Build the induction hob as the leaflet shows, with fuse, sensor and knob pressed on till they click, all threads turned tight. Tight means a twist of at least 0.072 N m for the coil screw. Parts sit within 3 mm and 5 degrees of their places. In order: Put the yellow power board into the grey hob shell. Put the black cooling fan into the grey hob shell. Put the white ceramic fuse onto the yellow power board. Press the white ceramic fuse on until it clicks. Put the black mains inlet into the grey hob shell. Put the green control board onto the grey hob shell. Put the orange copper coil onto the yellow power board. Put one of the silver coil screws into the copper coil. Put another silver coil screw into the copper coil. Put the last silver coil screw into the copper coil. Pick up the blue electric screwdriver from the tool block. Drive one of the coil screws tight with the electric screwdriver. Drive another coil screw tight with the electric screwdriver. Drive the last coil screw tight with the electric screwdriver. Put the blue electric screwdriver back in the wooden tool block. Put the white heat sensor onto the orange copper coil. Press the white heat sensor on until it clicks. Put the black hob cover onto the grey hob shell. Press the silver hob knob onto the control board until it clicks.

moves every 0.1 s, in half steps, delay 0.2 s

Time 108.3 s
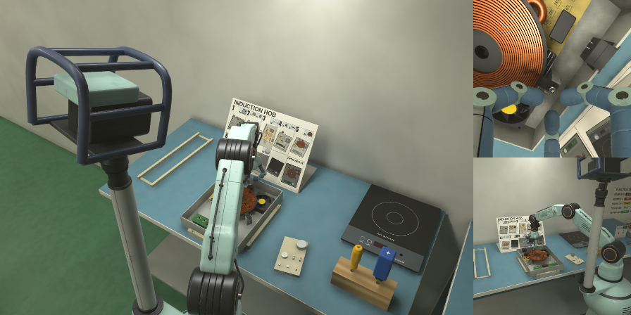C540 R505780546500600501556499583022t500481632i516509632m484509632e492677468

R525498415522494495500
R529498401518492493500
R530500397509492495500
R532500399500494497500
R533500400495494497500
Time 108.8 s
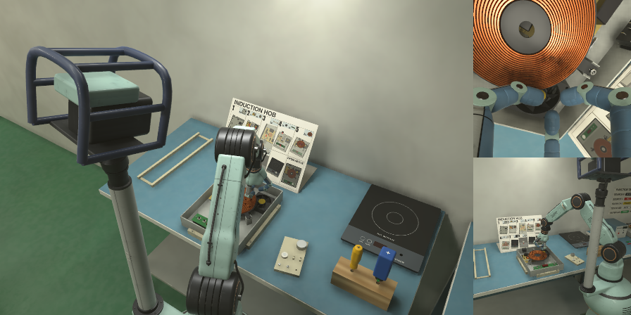C540 R510780528504598518552483584022t500481632i516509632m484509632e494659454

R532500399493492498500
R530500400493492498500
R532500399492494497500
R532500399490494498500
R532500399492494499500
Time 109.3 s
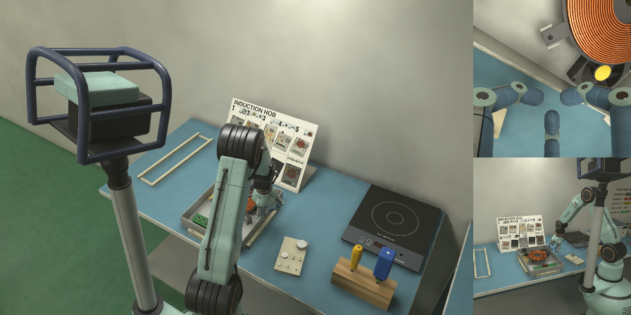C540 R519779498505599516545483588022t500481632i516509632m484509632e498646438

R533500400492494499500
R533502400492492499500
R530504406489492502500
R528508410487494503500
R527514418485496505500
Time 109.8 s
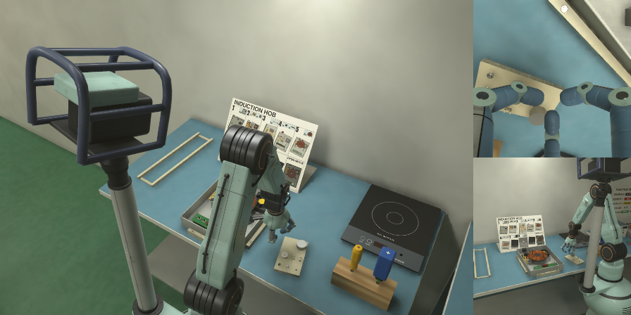C540 R526779473505599511540488591022t500481632i516509632m484509632e501642428

R524524429487496506500
R518536450490496503500
R512542471494496502500
R505528488496498501500
R502510496
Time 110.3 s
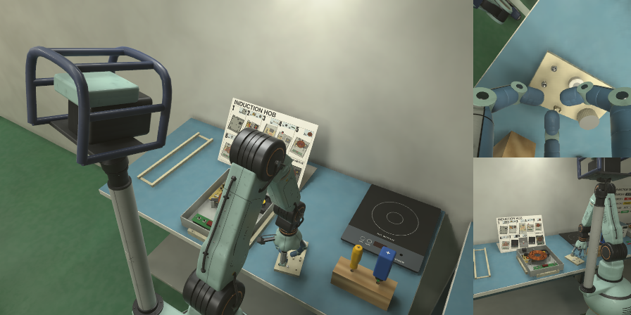C540 R532786452500600501535500594022t500481632i516509632m484509632e510644426

hold
hold
R500518500
R500536500
R501538502
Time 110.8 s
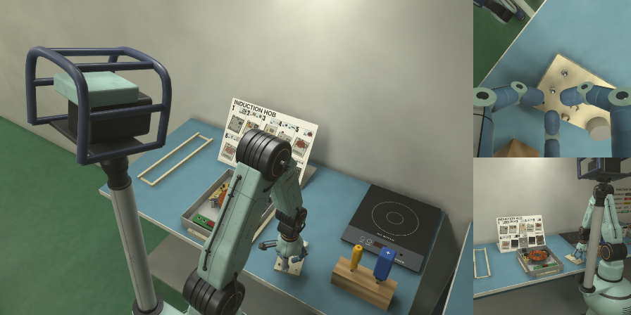C540 R533788451500600499535501594022t500481632i516509632m484509632e512645428

R500530500
R499516498
R500504500
Rm500500501
Rt500504501i496498501m504498501
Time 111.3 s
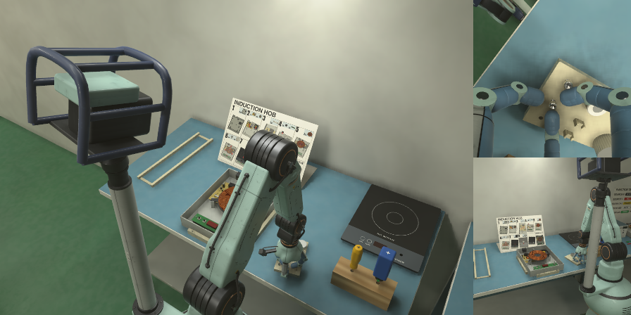C540 R533796451499600499535501594021t500481632i516509632m484509632e515650433

hold
Rt500504500i496498500m504498500
Rt500504500i496497500m504497500
Rt500504500i496498500m504497500
Rt500504500i496498500m504498500
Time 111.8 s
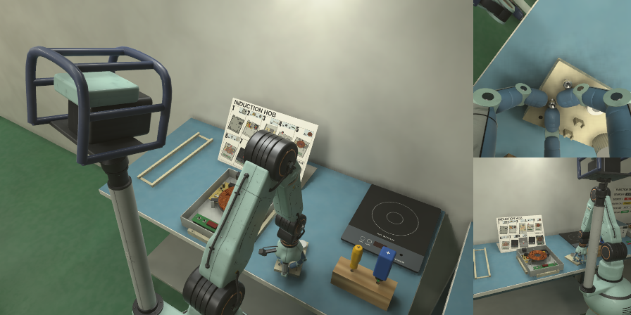C540 R533796451500600499535501594012t500486632i512507632m488507632e515649433

Rt500504500i496498500m502499500
Rt500501499i498499498m502499498
hold
R500496500
R500490500
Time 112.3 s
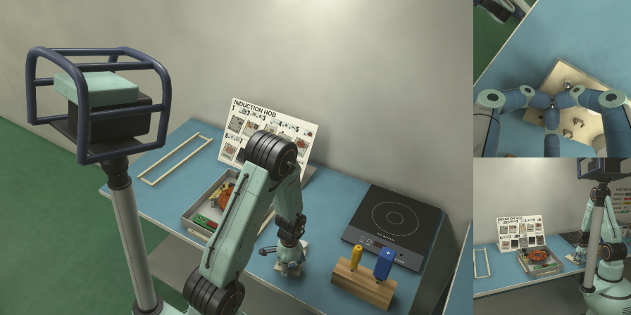C540 R533796451499600499535501594006t500489632i509505632m490505632e515650433

R500484500
R500478500
R499468498
R499462498
R499476498
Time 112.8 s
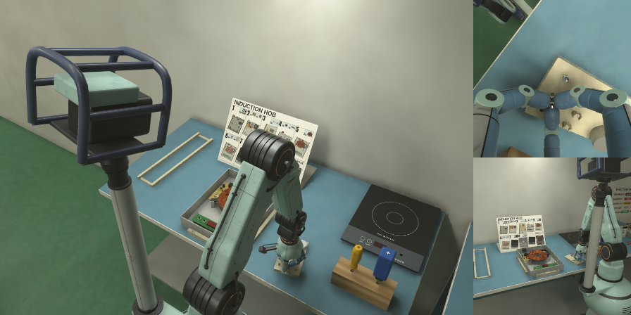C540 R533790451500600499535501594006t500489632i509505632m491505632e512646429

R500492500
hold
hold
R498490501
R495478504500502500500
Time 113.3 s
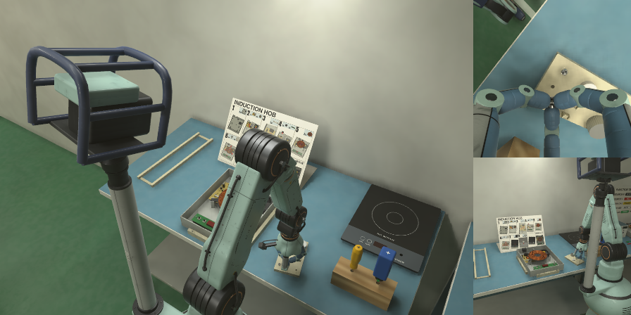C540 R533787451499600499535501594006t500489632i509505632m491505632e510644427

R480468520500506500500
R463462540500508500500
R447470558500510500500
R436482573500514500500
R432492580501514502500
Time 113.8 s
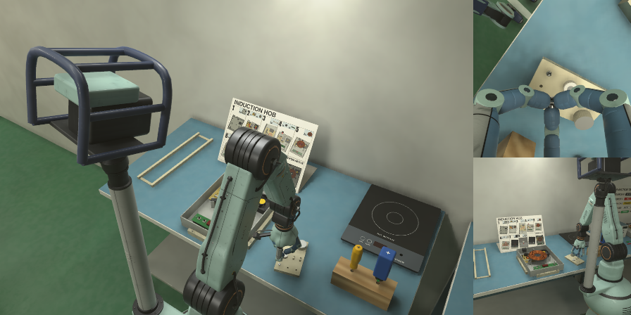C540 R527780457500600499539501592006t500489632i509505632m491505632e504640424

R427498581501514502500
R427500578500516503500
R429500580501516502500
R429502580501514502500
R427502581501514502500
